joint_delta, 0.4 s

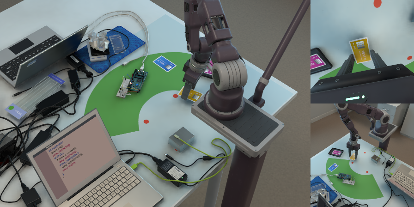R joints 29 59 7 145 -1 -31 -40, 344 -121 40, 17 5 -98, -26 97 0, 54. Camera -460 951 1458, 45 -49 -75, -72 -69 3

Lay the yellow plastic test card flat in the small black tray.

R577428486371587678677499
